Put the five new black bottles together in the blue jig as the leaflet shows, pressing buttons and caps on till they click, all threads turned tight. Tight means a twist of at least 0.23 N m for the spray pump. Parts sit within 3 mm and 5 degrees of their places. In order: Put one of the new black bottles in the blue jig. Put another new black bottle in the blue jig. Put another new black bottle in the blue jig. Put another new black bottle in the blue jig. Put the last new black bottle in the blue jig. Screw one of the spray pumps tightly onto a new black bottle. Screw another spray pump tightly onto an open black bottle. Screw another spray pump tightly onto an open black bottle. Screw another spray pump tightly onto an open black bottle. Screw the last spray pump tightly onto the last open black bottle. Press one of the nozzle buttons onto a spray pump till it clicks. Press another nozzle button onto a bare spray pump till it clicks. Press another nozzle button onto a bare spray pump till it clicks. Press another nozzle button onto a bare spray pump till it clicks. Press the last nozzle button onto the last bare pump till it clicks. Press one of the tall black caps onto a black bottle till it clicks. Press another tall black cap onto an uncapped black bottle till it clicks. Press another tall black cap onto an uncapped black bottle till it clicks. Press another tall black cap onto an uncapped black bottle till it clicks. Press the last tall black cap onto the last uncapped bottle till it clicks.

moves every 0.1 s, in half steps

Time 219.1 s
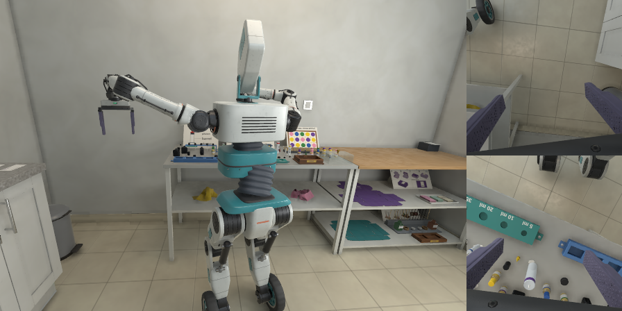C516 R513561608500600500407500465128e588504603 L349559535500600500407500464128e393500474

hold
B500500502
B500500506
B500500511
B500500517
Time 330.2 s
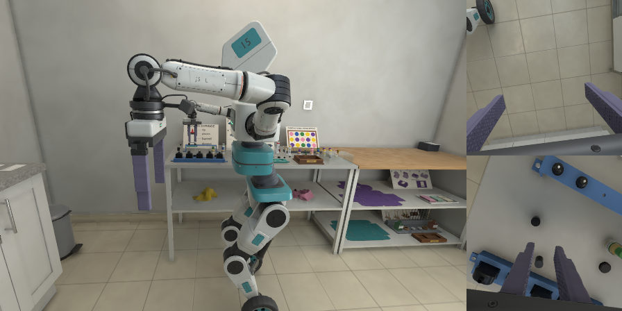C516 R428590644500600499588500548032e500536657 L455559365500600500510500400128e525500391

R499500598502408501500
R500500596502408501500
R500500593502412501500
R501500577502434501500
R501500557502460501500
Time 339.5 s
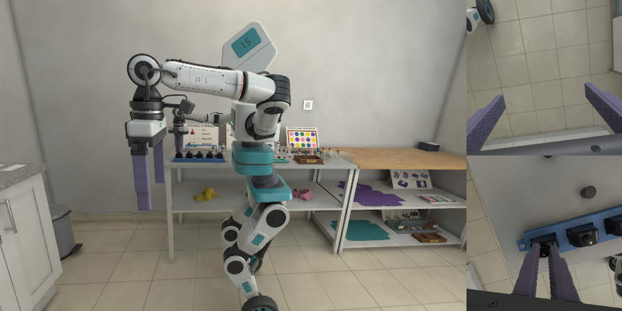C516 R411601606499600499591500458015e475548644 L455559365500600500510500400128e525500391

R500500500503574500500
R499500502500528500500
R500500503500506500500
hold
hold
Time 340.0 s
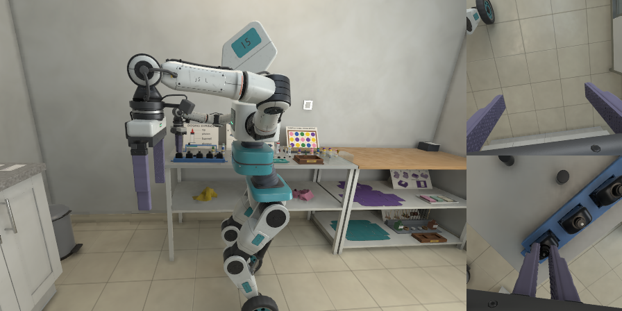C516 R411601606500600499572500430015e474549644 L455559365500600500510500400128e525500391

R502500501503498500510
hold
hold
R499500502500500500500
R498500499500498500500
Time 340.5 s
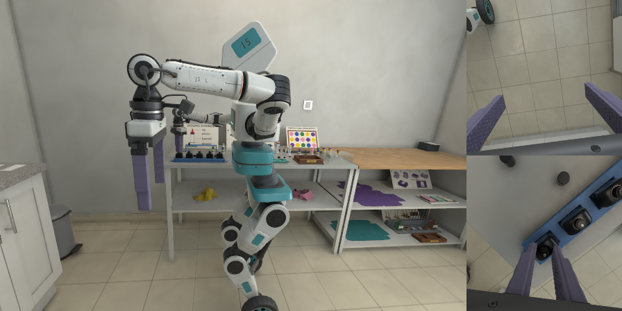C516 R411601607500600500572500431025e474549644 L455559365500600500510500400128e525500391

R498500499500462500500
R500500500500418500500
R500500500500396500500
R500500500500390500500
R500498500500390500500
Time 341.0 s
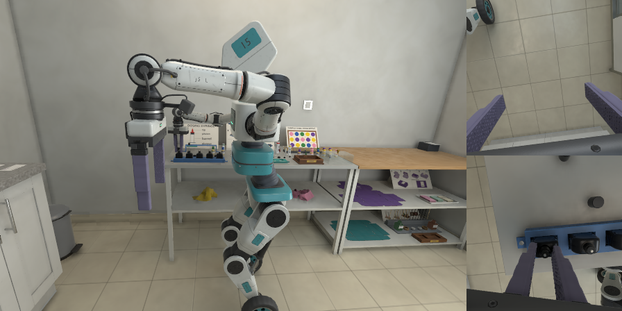C516 R411601606500600500600500496025e474548644 L455559365500600500510500400128e525500391

R500498500500390500500
R498500499500388500500
R498502499500388500500
R501500498500390500500
R500500500500390500500
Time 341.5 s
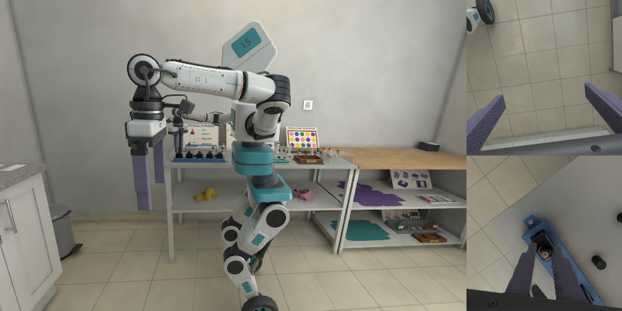C516 R411601606500600500552500585025e474547644 L455559365500600500510500400128e525500391

R500500500499390502500
R500500500499390502500
R500500500500390500500
R500500500500390500500
R501500498500388500500e500488503
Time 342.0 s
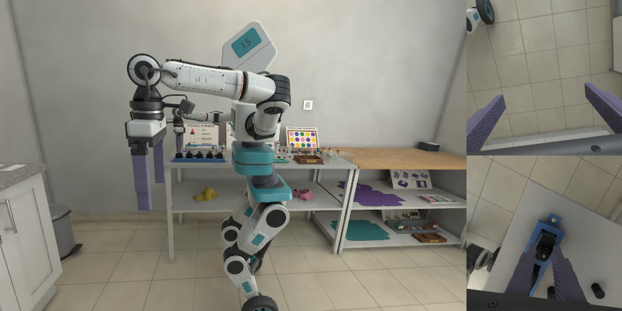C516 R411601606500600500452500588025e474546644 L455559365500600500510500400128e525500391

R500500500500388500500
R500500500500390500500
R500500500500390500500
R500498500500390500500
R502500501500392500475
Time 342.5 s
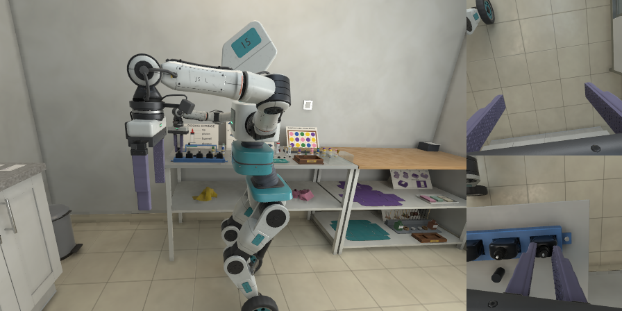C516 R411601606500600500400500501025e474544645 L455559365500600500510500400128e525500391

R502500501500428500500
R500500500500472500500
hold
hold
R500502500500514500500
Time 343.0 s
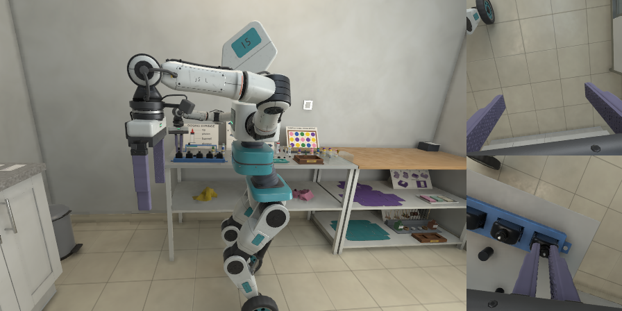C516 R411601606500600500405500468015e475544645 L455559365500600500510500400128e525500391

R500504500500530500500
R500504500500560500500
R500504500500592500500
R500504500500610500500
R500504500500612500500
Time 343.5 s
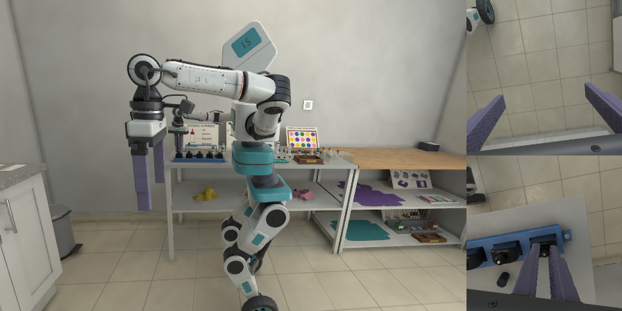C516 R411601606499600500406499533015e475545645 L455559365500600500510500400128e525500391

R500504500500612500500
R498504499500614500500
R498502499500614500500
R499502502498612499500
R499502502497612500500
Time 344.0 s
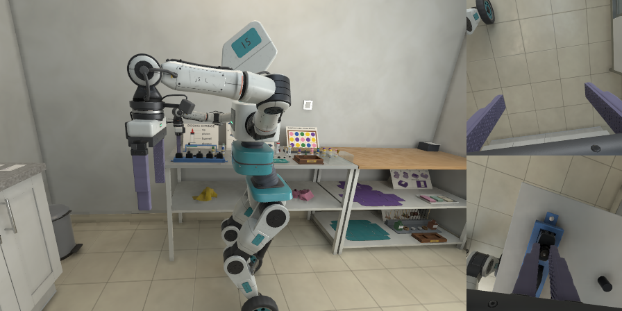C516 R411601606500600500484500599015e474546644 L455559365500600500510500400128e525500391

R500502500500612500500e503500502
R498502499502612501500
R499502502500612500500
R499502502500612500500
R499502502500612500500
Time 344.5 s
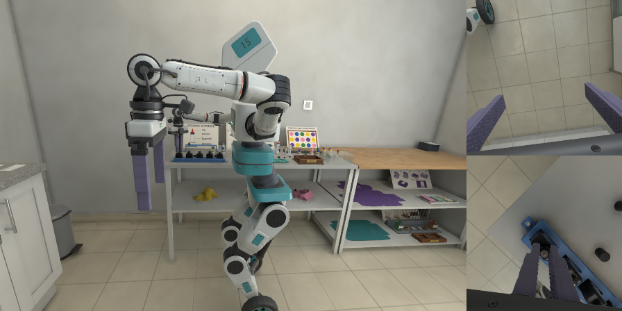C516 R411601606500600500579500562015e474547644 L455559365500600500510500400128e525500391

R499502502502612501500
R499502502502612501500
R499502502502612501500
R499502502500610500500
R499502502500592500500
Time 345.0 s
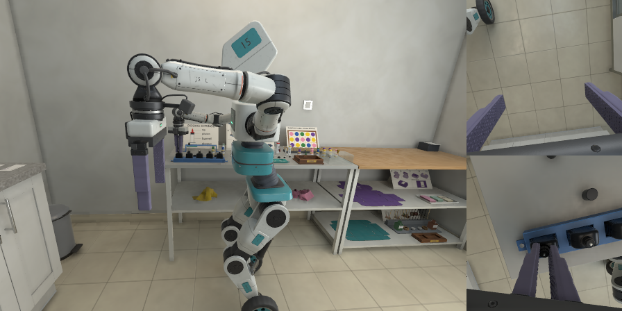C516 R411601606500600500593500463016e474549644 L455559365500600500510500400128e525500391

R500502500500570500500
R500502500500542500500
hold
hold
R500502500500502500517
hold
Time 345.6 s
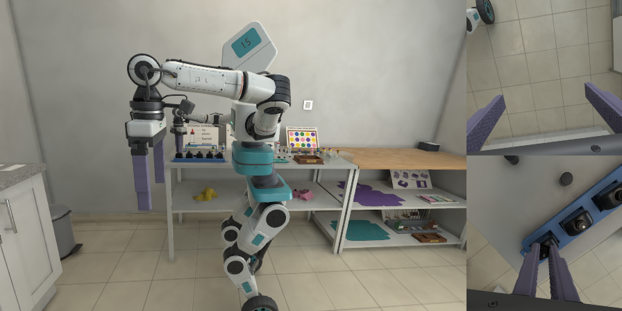C516 R411601606500600500576500435015e474549644 L455559365500600500510500400128e525500391

hold
hold
hold
hold
R500498500
R500478500
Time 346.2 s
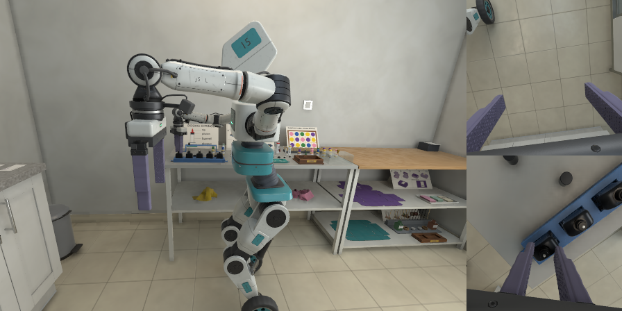C516 R411601606500600500575500434032e474549644 L455559365500600500510500400128e525500391

R499456502500498500500
R501452523500480500500
R504462550500458500500
R508476575500434500500
R507486589500414500500
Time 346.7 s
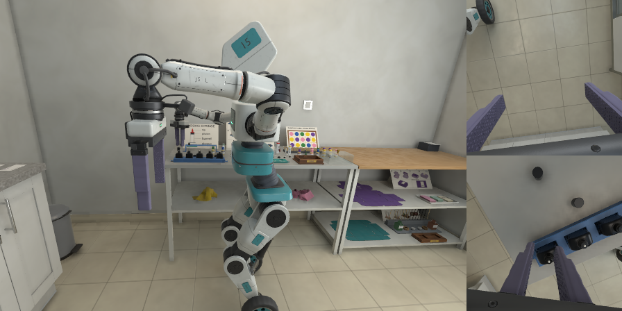C516 R412591616500600500591500460032e477544647 L455559365500600500510500400128e525500391

R507492593500406500500
R508494595502406501500
R508496595502406501500
R508500595502404501500
R507500596502404501500
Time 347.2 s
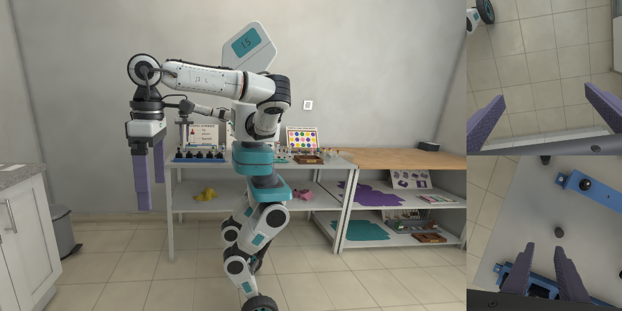C516 R413590642500600500589501546032e486540652 L455559365500600500510500400128e525500391

R508500595502404501500
R508500595502404501500
R507500593502406501500
R506500578502428501500
R504500560503458500500
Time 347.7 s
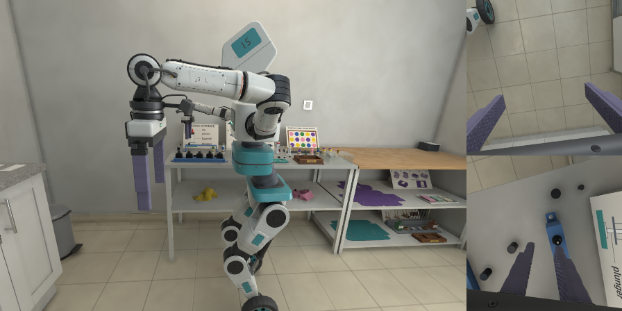C516 R415590667499600499525501597032e488538653 L455559365500600500510500400128e525500391

R503500534503480500500
hold
hold
R500500500
R500502500500500500500
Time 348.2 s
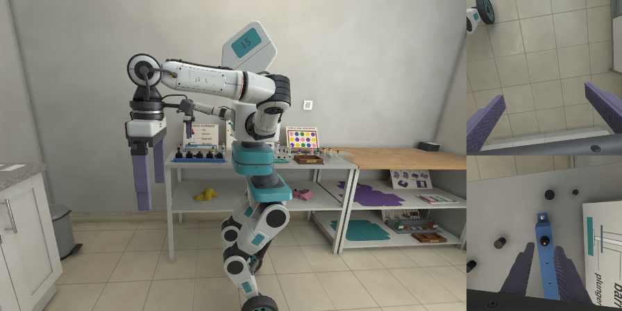C516 R416589672500600500516500599032e487538653 L455559365500600500510500400128e525500391

R499516502
R499534502
R500544500
R500544500
R500538500
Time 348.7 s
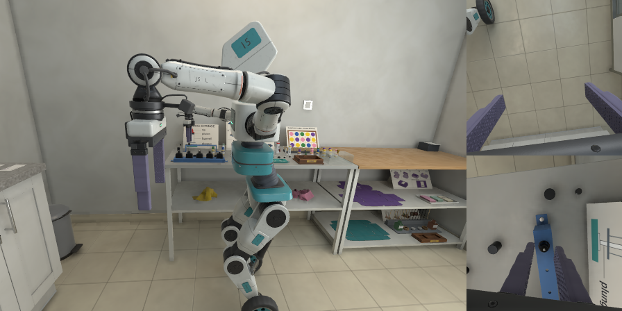C516 R415598672500600500516500599032e488540653 L455559365500600500510500400128e525500391

R500530500
R500516500
hold
R500500500
hold
R500500500500500500468
hold
R500500500
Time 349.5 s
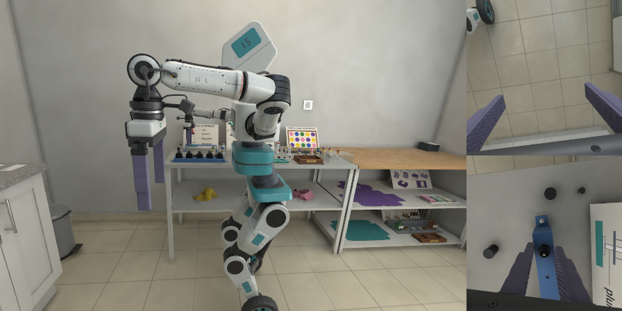C516 R415602672500600500516500599032e488541653 L455559365500600500510500400128e525500391

hold
hold
hold
hold
R500480500
R500452500
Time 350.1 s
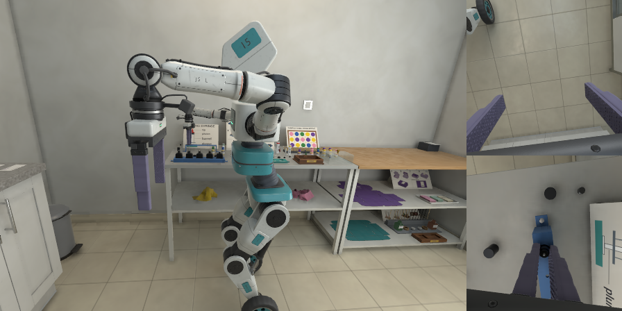C516 R415601672500600500516500599015e488540653 L455559365500600500510500400128e525500391

R500430497500496500500
R498420489500490500500
R493432465501466498500
R488452437501434498500
R487470419500414500500e490492497
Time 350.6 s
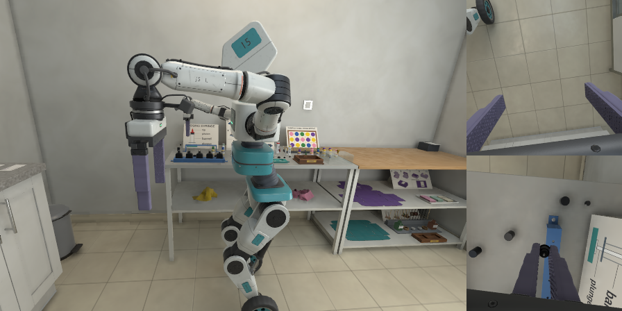C516 R414584667499600500497500600015e485537652 L455559365500600500510500400128e525500391

R485480411498408499500e489496495
R486490409498408499500e481502492
R485494408498406499500e478504489
R485498408498406499500
R485500408498408499500
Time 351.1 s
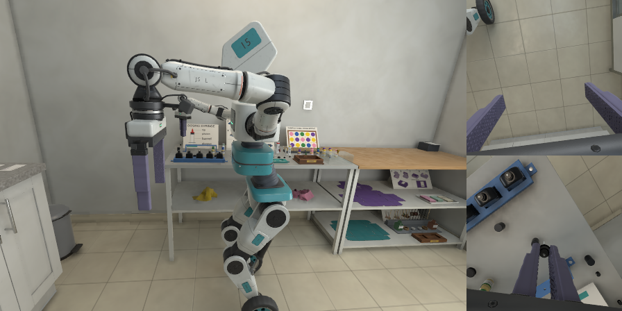C516 R410580639500600500415500553015e481537650 L455559365500600500510500400128e525500391

R483500407498408499500
R483500407500406500500e465492480
R485500408500408500500e466490478
R485498411498410499500e463484476
R489500423498432499500
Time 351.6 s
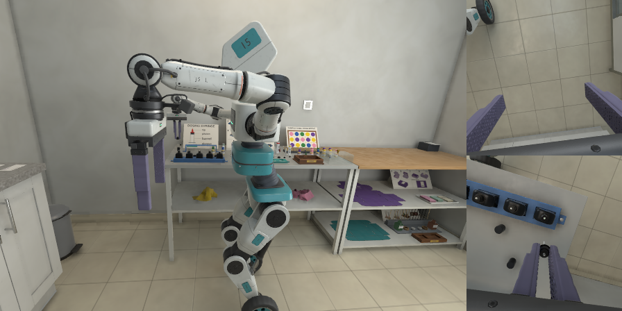C516 R406580614500600501405501468015e471535644 L455559365500600500510500400128e525500391

R490500441499460502500
R494500467499482502500
hold
R500500500498500499500
hold
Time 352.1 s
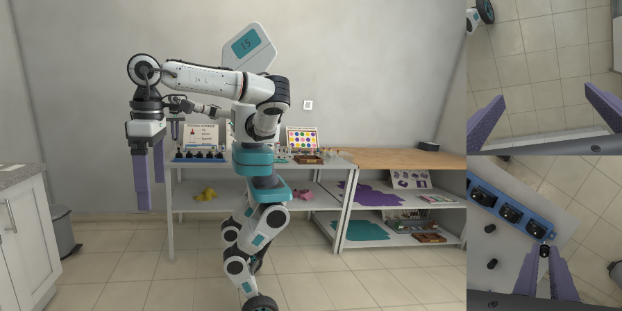C516 R405580606500600500413500451015e468535641 L455559365500600500510500400128e525500392

hold
B495500500
B486500500
B474500500
B463500500
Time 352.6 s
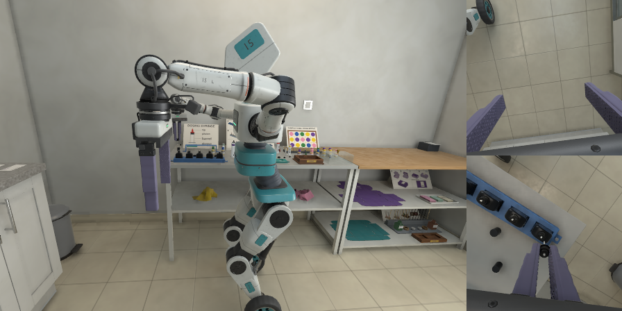C516 R409580606501600500413500451015e473535641 L459559365500600500510500400128e531500392

B453500500
B445500500
B440500499
B437500499
B437500500
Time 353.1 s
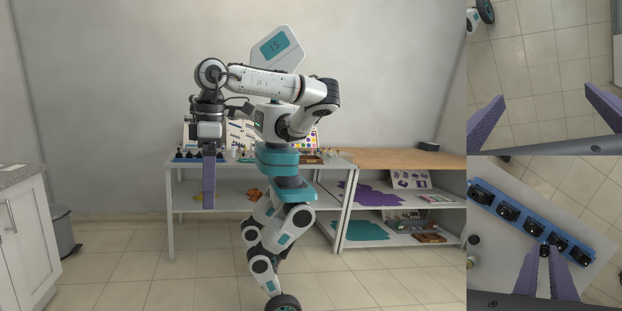C516 R442580609500600500413500451015e504535644 L491559368500600500510500400128e561500395

B438500500
B441500500
B447500500
B455500500
R497502500 B464500499
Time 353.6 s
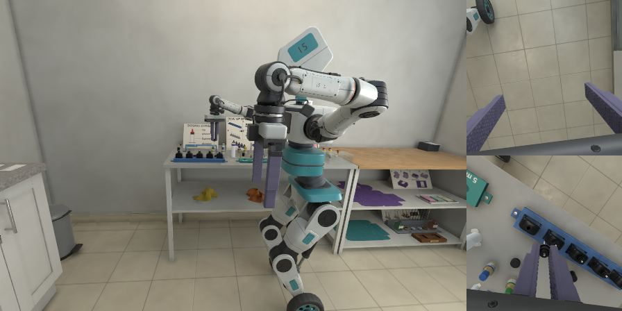C516 R473579612500600500413500451015e535535647 L522559371500600500510500400128e592500398

B475500499
B486500500
hold
hold
hold
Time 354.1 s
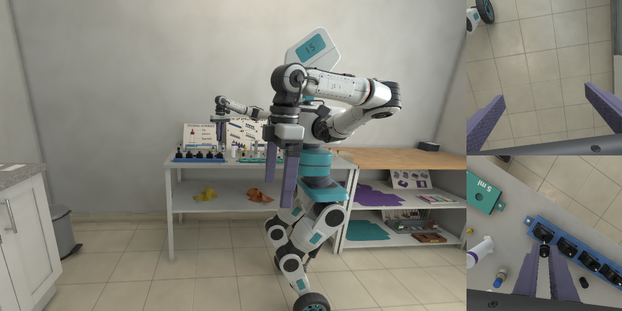C516 R480580613500600500413500451015e542535648 L529559372500600500510500400128e599500399

hold
hold
hold
hold
R503514500500496500500
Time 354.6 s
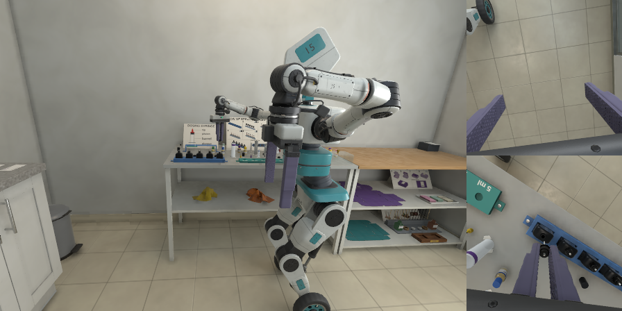C516 R480580613500600500413500451015e542535648 L529559372500600500510500400128e599500399

R506528499500492500500
R504534501500490500500
R502536501500490500500
R502544501500486500500
R500552500500484500500
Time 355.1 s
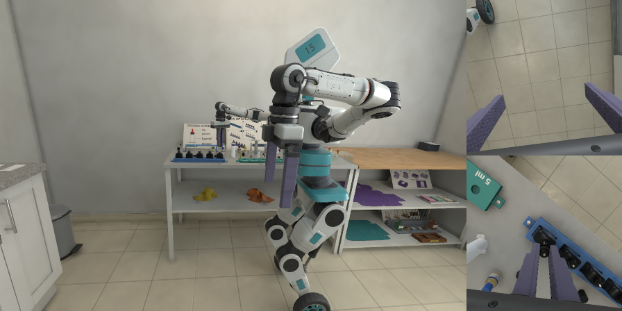C516 R480591613500600500419500441015e544538650 L529559372500600500510500400128e599500399

R500550500500484500500
R500544500500484500500
R500530500500480500500
R500514500499470502500
R500506500500442500500
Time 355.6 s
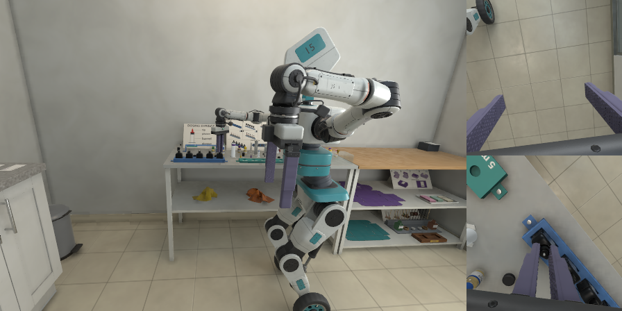C516 R480599613500600500436500423015e545541650 L529559372500600500510500400128e599500399

R500504500500416500500
R500502500500406500500
R500502500500406500500
R500502500500410500500
R500502500500422500500
